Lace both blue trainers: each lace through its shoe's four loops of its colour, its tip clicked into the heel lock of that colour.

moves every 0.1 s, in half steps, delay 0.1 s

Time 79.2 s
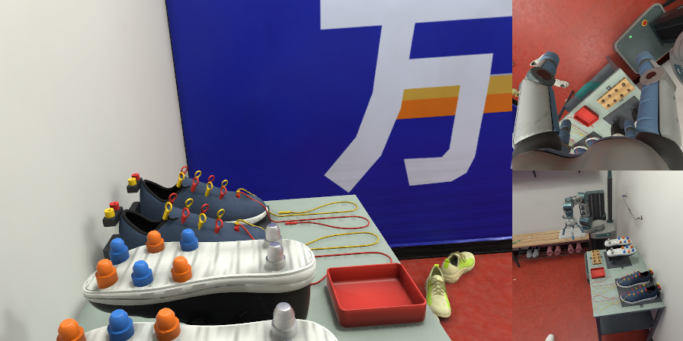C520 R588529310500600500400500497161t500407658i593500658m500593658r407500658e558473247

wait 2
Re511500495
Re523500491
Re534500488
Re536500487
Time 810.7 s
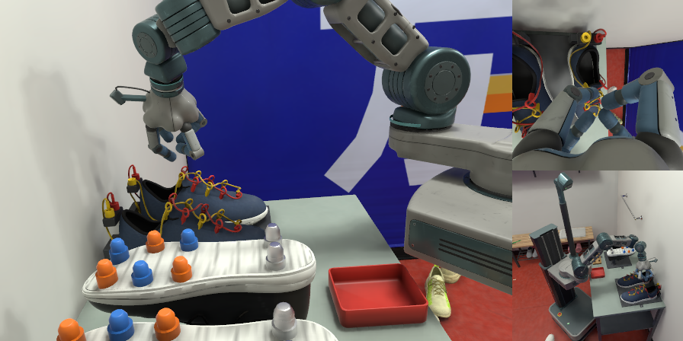C520 R453560450488589544573478565010t500485661i520500624m500514627r480500624e525482420

Rt500472503m500494500
Rt500472501m500494499
Rt500472498m500493497
Rt500473496m500493496
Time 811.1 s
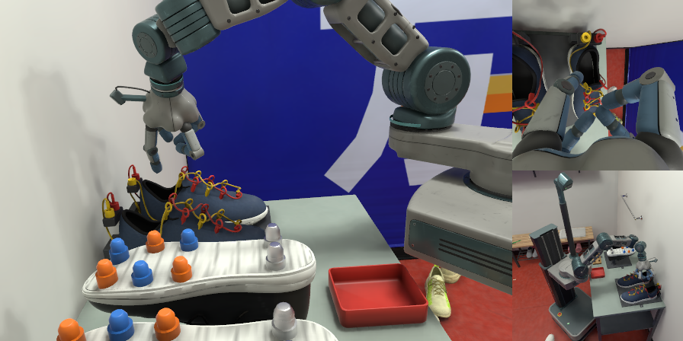C520 R453560450488589544573478565042t500447668i521500624m500508627r480500624e525482420

Rt500475494m500493496
Rt500478493m500493495
Rt500483493m500493495
Rt500490495m500494500
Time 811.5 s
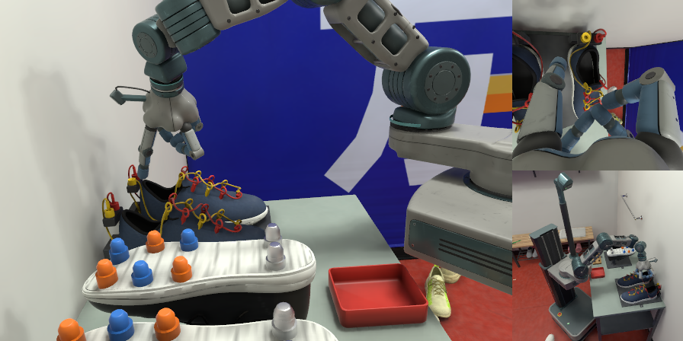C520 R453560450488589544573478565066t500415662i521500624m500499623r480500624e525482420

Rt500486492m500494495
Rt500481489m500494494
Rt500480487m500494492
Rt500481486m500494493
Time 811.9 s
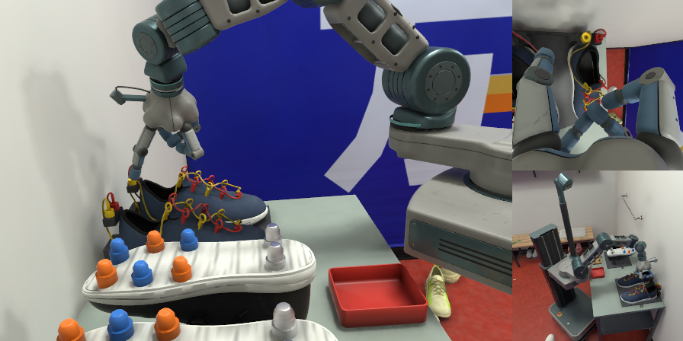C520 R453560450488589544573478565077t500396653i521500624m500492618r480500624e525482420

Rt500485487m500494494
Rm500495494
Rm500495494
Rm500495494
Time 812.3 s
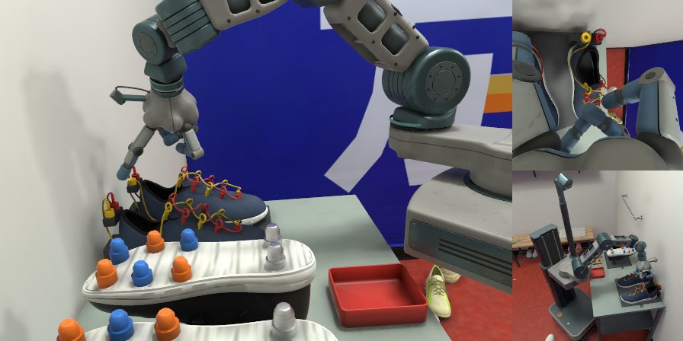C520 R453560450488589544573478565091t500376637i521500624m500485610r480500624e525482420

Rt500498498m500495494
Rm500495493
Rm500496493
Rm500497495
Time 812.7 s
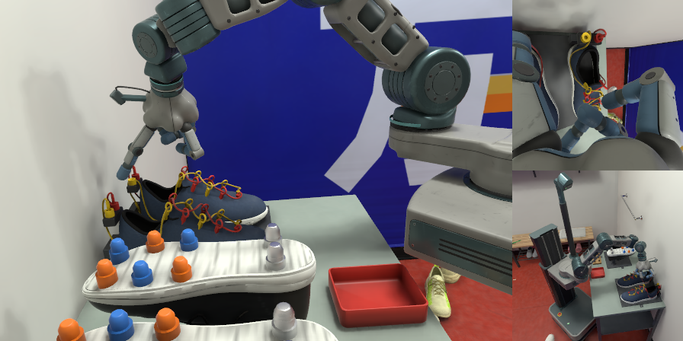C520 R453560450488589544573478565085t500376637i521500624m500479603r480500624e525482420

R500500500502500500500
R498508500504502497500
R498516500509502493500
R496530499517502490500
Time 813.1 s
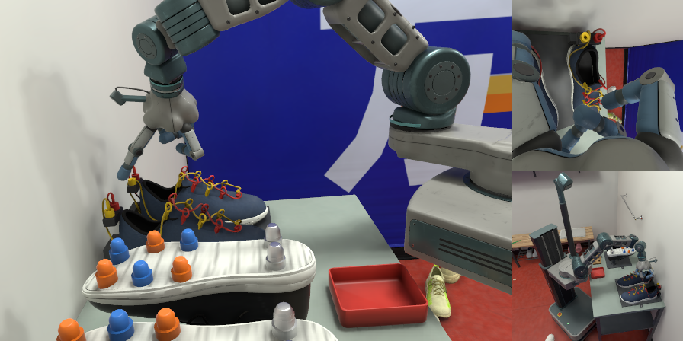C520 R453560450489589545573476564082t500376637i521500624m500477598r480500624e524483419

R496540499526502487500
R496544499526502485500
R496544499522502485500
R498538500516500486500
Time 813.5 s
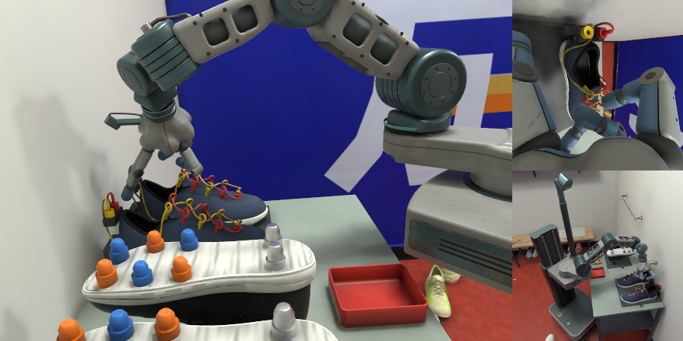C520 R452568450498581558571461558082t500376637i521500624m500477598r479500624e514491410

R498532498511500489500
R498522498507500493500
R500514500505500495500
R500506500
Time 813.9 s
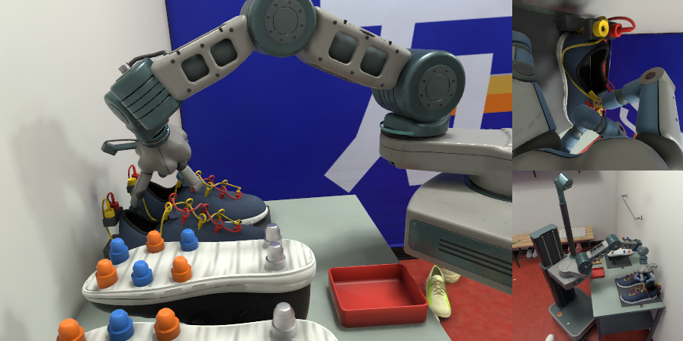C520 R452574450504576565567450554082t500376637i521500624m500477598r479500624e506499404

hold
hold
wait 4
R500504500
R500508500
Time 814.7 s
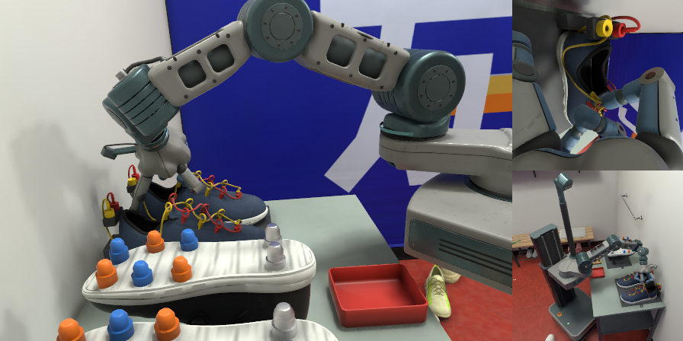C520 R452575450505575566567448554082t500376637i521500624m500477598r479500624e506501403

R498514498500502500500
R498516498
R498516500500502500500
R500514502
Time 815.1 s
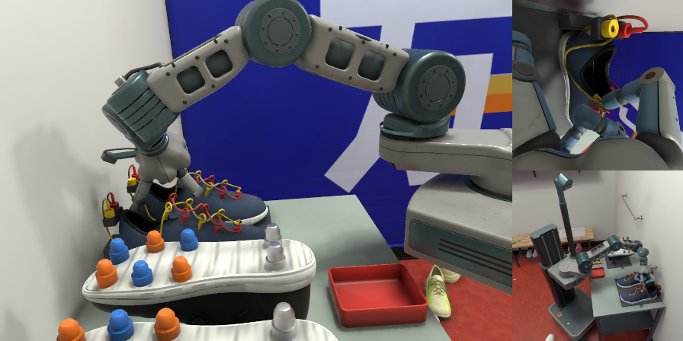C520 R451578450506575566567448553082t500376637i521500624m500477598r479500624e505502403

R499512504
R499510504
R499508504
R500506502
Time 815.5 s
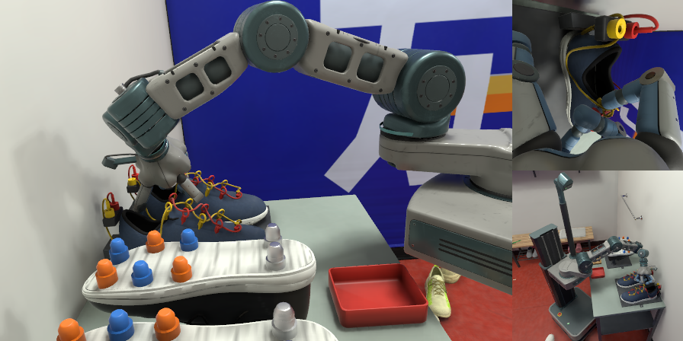C520 R451580451506575566568448553082t500376637i521500624m500477598r479500624e504504403

hold
hold
hold
Ri495500502r505500502
hold
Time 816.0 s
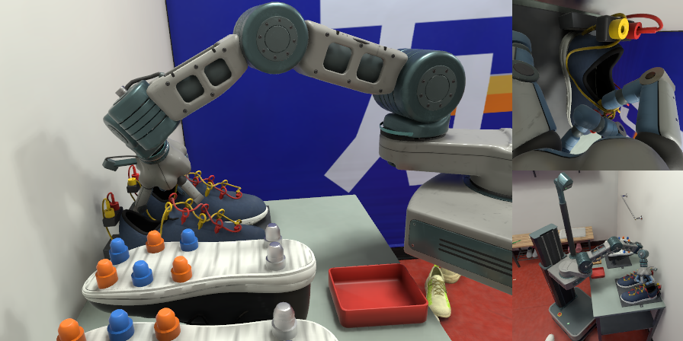C520 R451581451506575566568448553082t500376637i521500624m500477598r480500625e504504403

Ri495500502r505500502
Ri495500502r505500502
Ri495500502r505500502
Ri495500501r505500501
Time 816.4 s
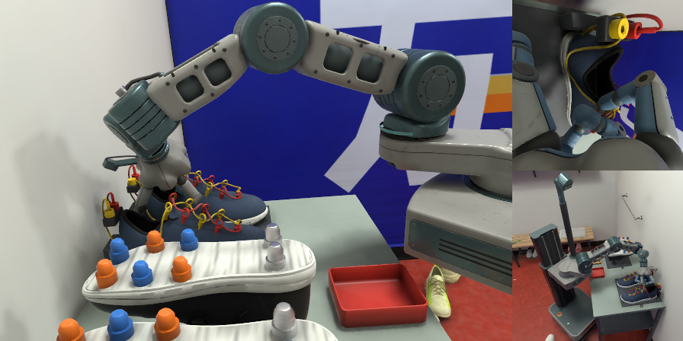C520 R451581451506575566568448553082t500376637i515500627m500477598r486500627e504504403

Ri494500500r506500500
Ri494500499r506500498
Ri494500498r507500497
Ri493500497r507500496
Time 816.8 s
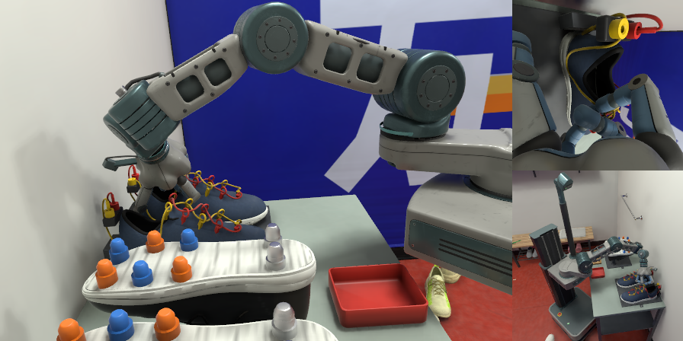C520 R451581451506575566568448553082t500376637i508500628m500477598r492500628e504504403

Ri493500496r507500496
Rr507500495
Ri493500494
R500498500496502503500i492500494r508500494
R500496500491506509500
R500494498480510514500
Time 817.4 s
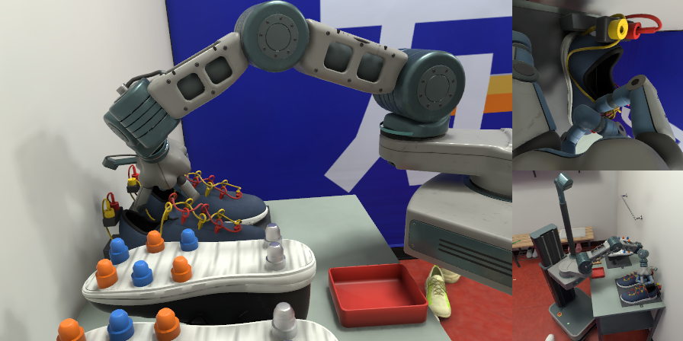C520 R451581451505577564569451553082t500376637i508500629m500477598r493500629e504504404

R497490496471512518500r508500493e535468553
R496490497467512522500e548466567
R498490498465510522500e557464572
R498490498463506521500e561466577
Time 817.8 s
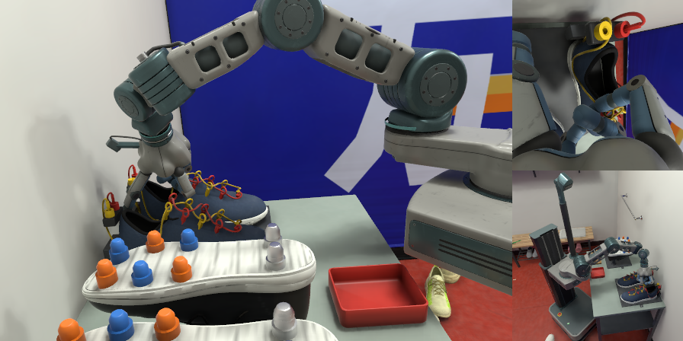C520 R450580450499588548579471554082t500376637i508500630m500477598r493500630e511498414

R496492497463504523500e566474579
R498492500461502523500e566478581
R498492500461498523500e562476577
R500492498461492521500e557484574
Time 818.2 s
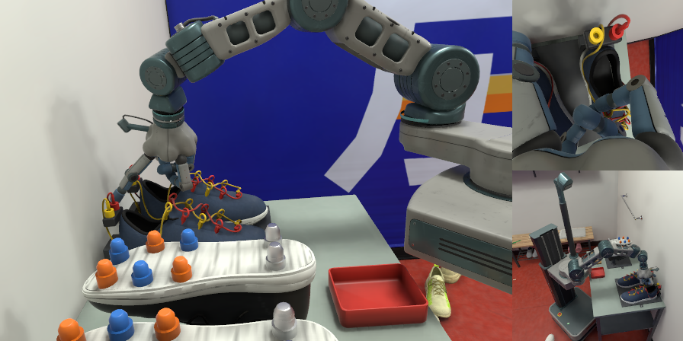C520 R449578449485596524583499556082t500376637i508500630m500477598r493500630e524492429

R500492498461486519500e553488572
R500490500463484519500
R498492500465484518500
R498496498474486515500i492500493
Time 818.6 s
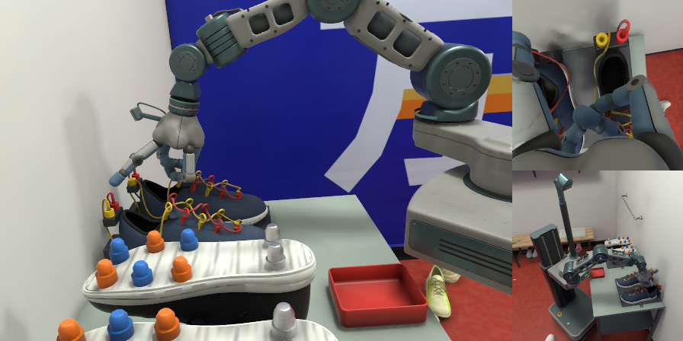C520 R449577447471596497576525561082t500376637i508500630m500477598r493500630e534489443

R500498500483490510500
R500498500489494505500
hold
R500500500
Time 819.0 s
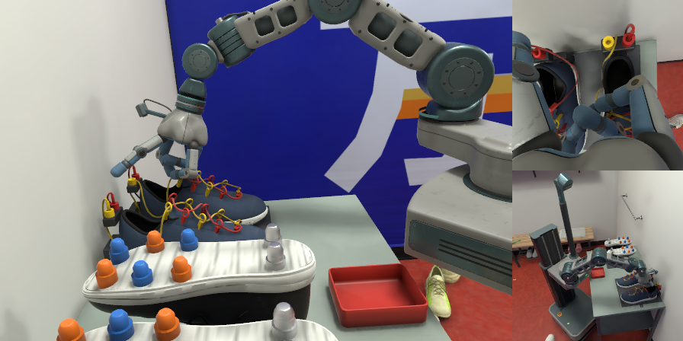C520 R448576447467593485570535562082t500376637i508500630m500477598r493500630e537490450

hold
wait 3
Rt500498499i498500498r502500498
hold
R500500500496496499500t500499499
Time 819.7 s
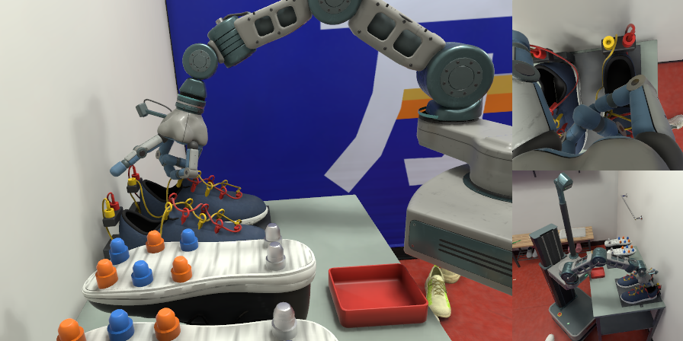C520 R448576447467593484570536562084t500374636i508500630m500477598r493500630e537490450

R498498498492492501500t500499499
R496498497488490500500
R497498496484486500500
R497498496484488500500t500499499
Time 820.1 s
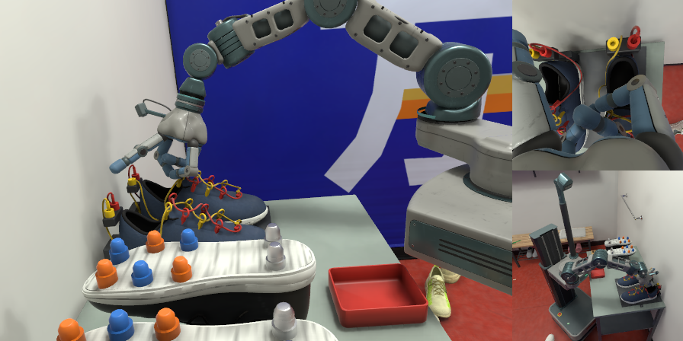C520 R448576446468592476566540564085t500373635i508500630m500477598r493500630e536491453

R496496497488490500500
R497496494494494501500t500499499
R495496493498496502500t500499499
R495496493498498502500t500499499
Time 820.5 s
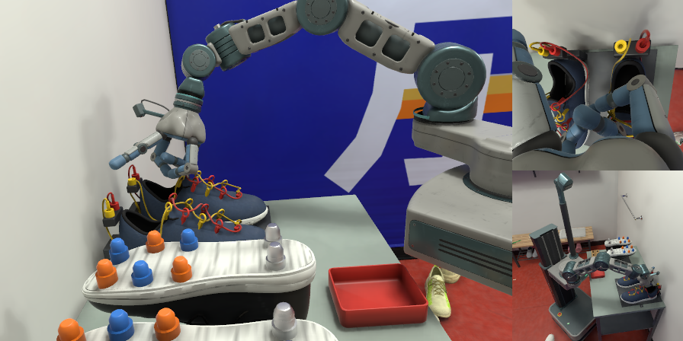C520 R447575445469590468562544565086t500372634i508500630m500477598r493500630e533494456

R495496495498498502500t500499499
R495496495497498504500t500499499
R497496494497496504500
R499498494496496503500t500499499
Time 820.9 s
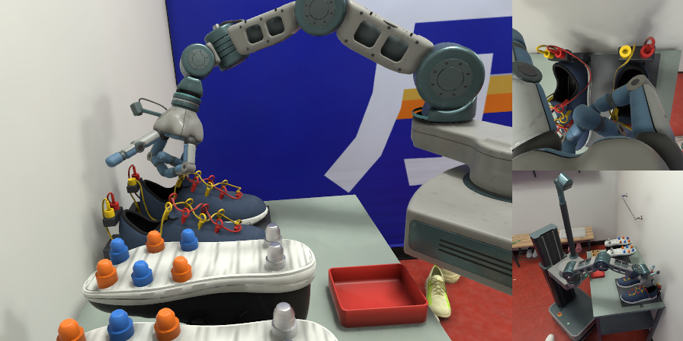C520 R446574443468588466560547565087t500371633i508500630m500477598r493500630e532494457

R497496494496496503500t500499499
R497496494496496503500t500499499
R497496494496496503500t500499499
R497496496496496503500
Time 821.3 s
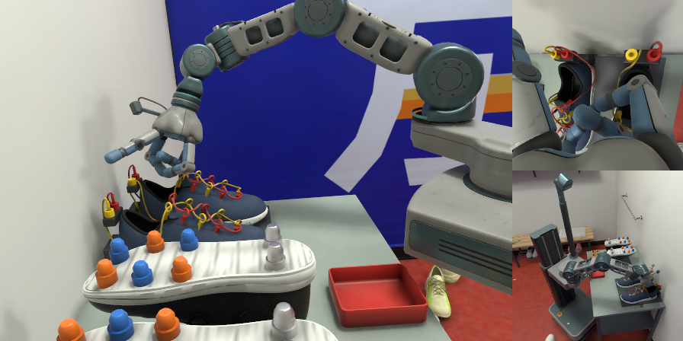C520 R446573442467587462556550566088t500370632i508500630m500477598r493500630e532495457

R497496496496496503500
R497494494496496503500
R497494494496496503500
R497496496496498503500t500501501
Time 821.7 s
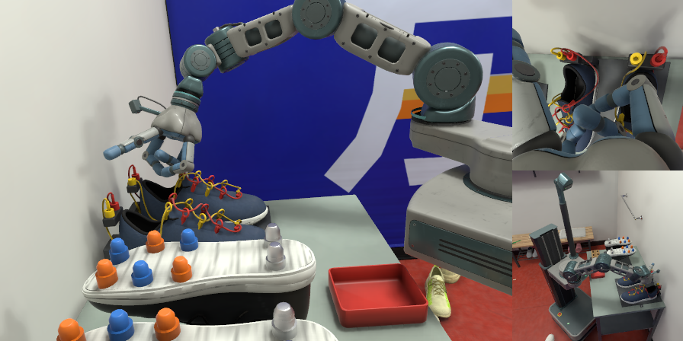C520 R445572440466584458553554566088t500369631i508500630m500477598r493500630e531496458

R499498496496498503500
Rt500501501
R500500500t500502502
hold
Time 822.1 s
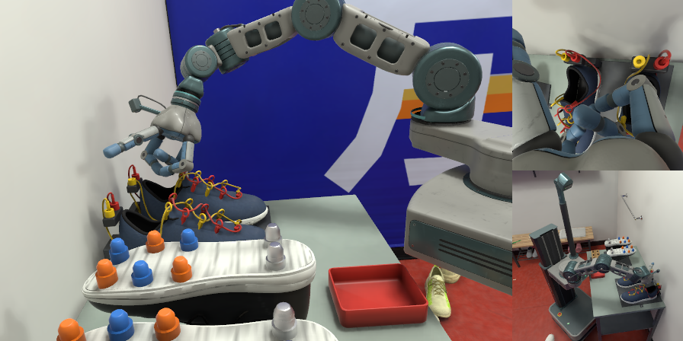C520 R444572440465583456551556565087t500371633i508500630m500477598r493500630e531496459

hold
Rt500502501
Rt500502501
hold
Rt500498499
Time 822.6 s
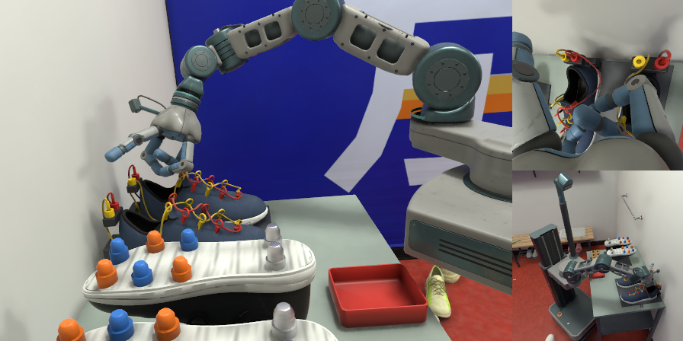C520 R444572440465583456551556565080t500378639i508500630m500477598r493500630e531496459

Rt500498499
Rt500498499
R500500500502498498500t500499498i492500493r508500493
R502494502512494498500
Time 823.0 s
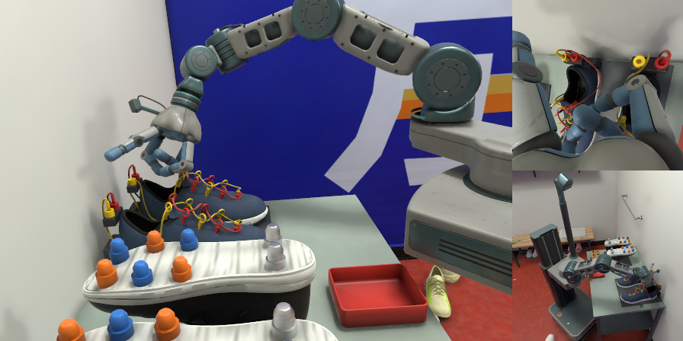C520 R444572440465583456551556565083t500375637i508500630m500477598r493500630e531496459

R506484503527490495500t500499499
R511468506549478494500r508500493e517468450
R513456508569466495500e522464426
R515452508573452499500e526468423
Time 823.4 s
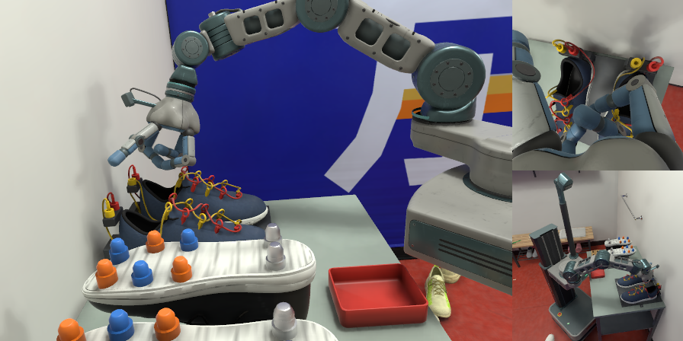C520 R446568442472593475543535583084t500374636i507500629m500477598r494500629e532493454

R519456509566438503500
R518470515551422499500
R516482516536410491500
R510490515528404488500
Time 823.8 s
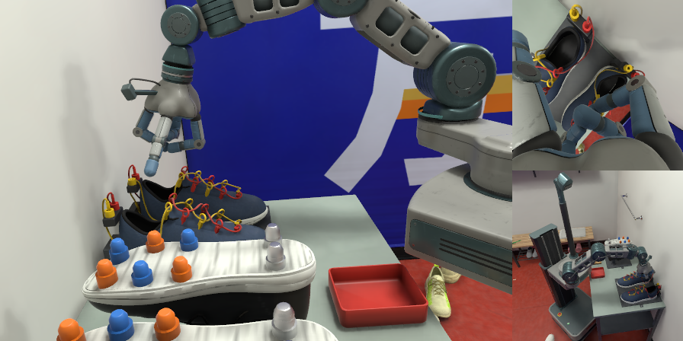C520 R450560444475597502496497600084t500374636i507500629m500477598r494500629e537487441

R510492515526402487500
R512492514526402489500
R512494514525402493500e506498499
R510498515523402497500
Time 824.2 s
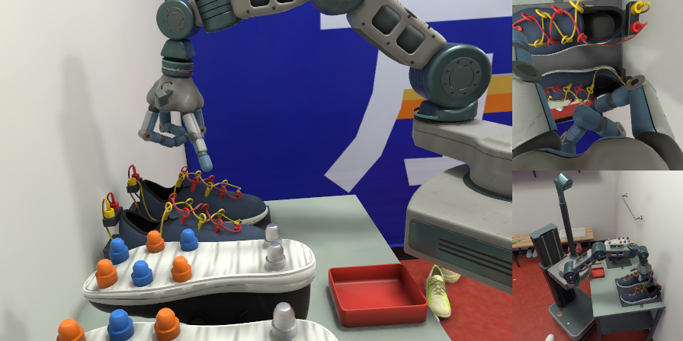C520 R452559448481598505430483570084t500374636i507500629m500477598r494500629e536486441

R510502515520402499500
R506510513514400498500
R505516511509398495500
R502520512507398495500
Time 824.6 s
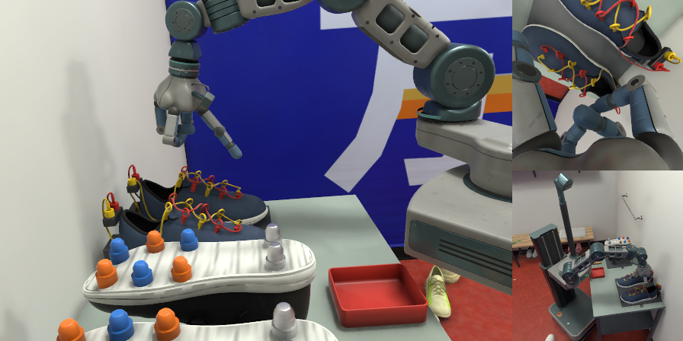C520 R454560451479598502402479502084t500374636i507500629m500477598r494500629e539485443

R501520510507398495500e484528528
R503520508507400495500e480530526
R503520510506408497500e483528522
R501516508506430499500
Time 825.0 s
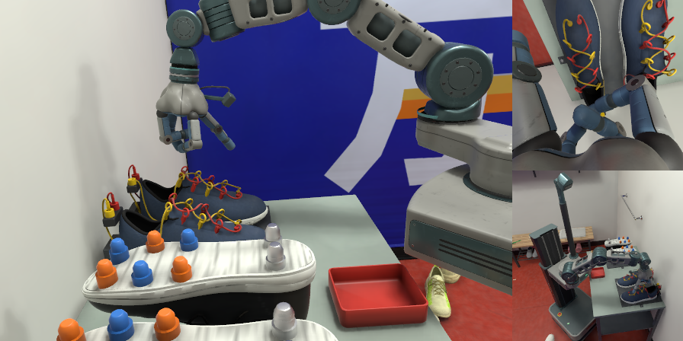C520 R454564453484599493426484434084t500374636i507500629m500477598r494500629e536490449

R501510504504454499500
R502504502502478500500
hold
R500500500500500500500
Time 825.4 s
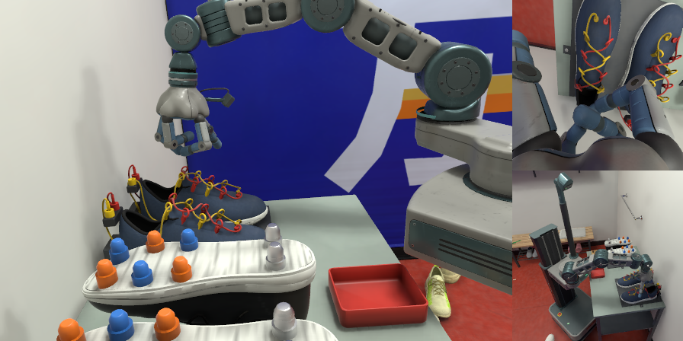C520 R455566454487599492449486415084t500374636i507500629m500477598r494500629e534493451

hold
hold
Rt500518514i505500495m500510510r495500495
Rt500559531i514500496m500535524r486500496
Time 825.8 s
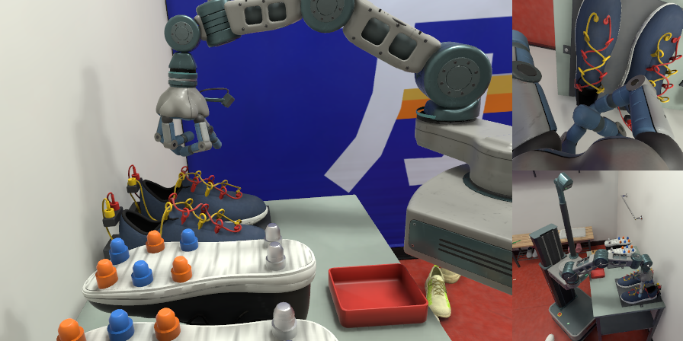C520 R454566453487599492449486415084t500374636i507500629m500477598r494500629e534493451

Rt500599527m500539526
Rt500603507i509500499m500530515
Rt500566494i504500499m500515506r495500500
Rt500531491m500506500r498500499
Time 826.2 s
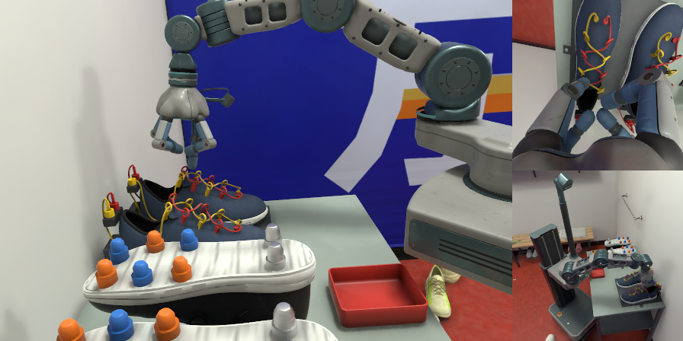C520 R454566453487599492449486415014t500481665i520500625m500513623r480500625e534493451

Rt500511495m500506501
hold
hold
Rt500492501m500495502
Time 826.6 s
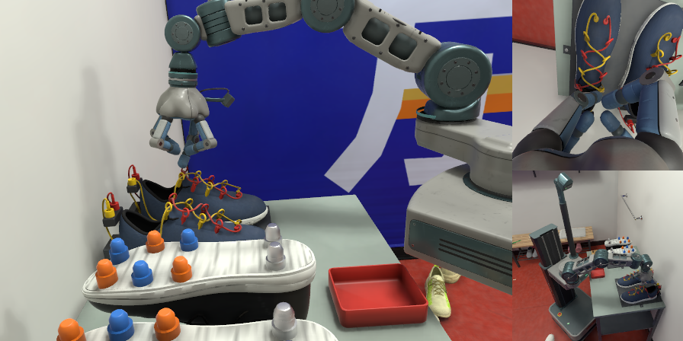C520 R454566453487599492449486415002t500499658i521500624m500520624r479500624e534493451

Rm500495502
Rt500492500m500495502
Rt500474508m500495502
Rt500473508m500495501
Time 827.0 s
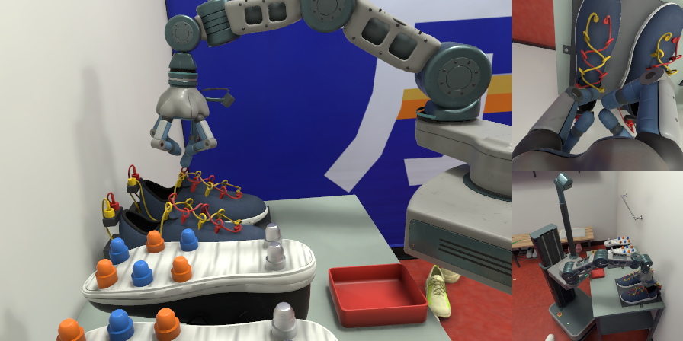C520 R454566453487599492449486415006t500490659i521500624m500515627r479500624e534493451

Rt500473507m500495501
Rt500472503m500494500
Rt500472501m500494499
Rt500472499m500493497
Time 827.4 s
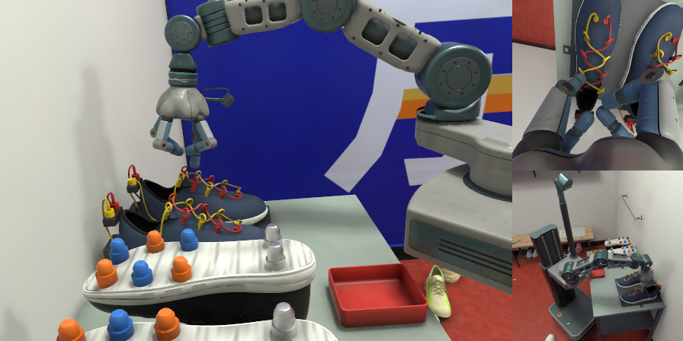C520 R454566453487599492449486415038t500452668i521500624m500509628r479500624e534493451

Rt500473496m500493496
Rt500478495m500493496
Rt500483495m500493496
Rt500492496m500495500
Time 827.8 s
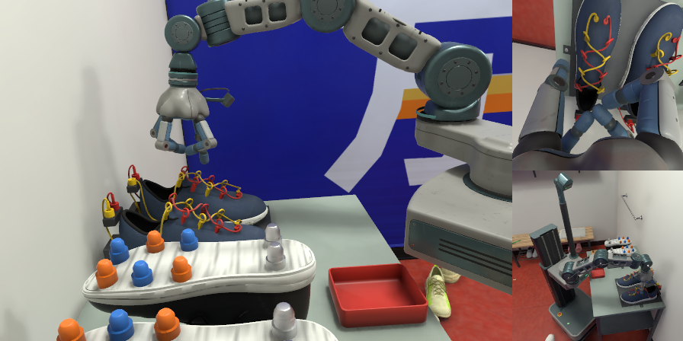C520 R454566453487599492449486415062t500420664i521500624m500501624r479500624e534493451

Rt500488495m500494497
Rt500483492m500493494
Rt500479490m500493492
Rt500483490m500494493
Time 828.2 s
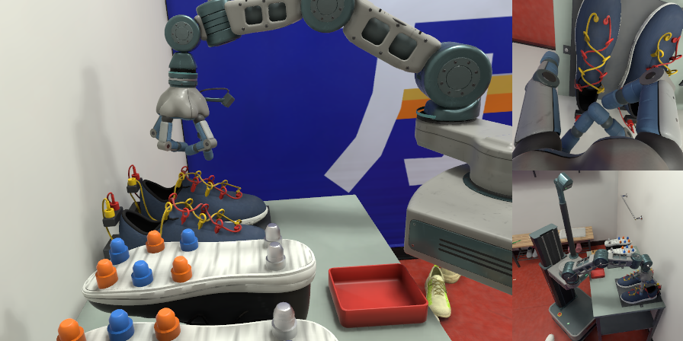C520 R454566453487599492449486415072t500403657i521500624m500493619r479500624e534493451

Rt500486491m500494493
Rt500489491m500494494
Rt500488490m500494494
Rt500489490m500495494
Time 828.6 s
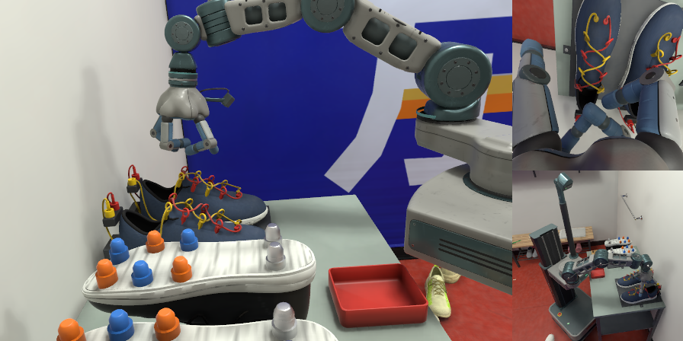C520 R454566453487599492449486415083t500384645i521500624m500486611r479500624e534493451

Rt500491492m500495493
Rm500495493
Rm500495493
Rm500495493
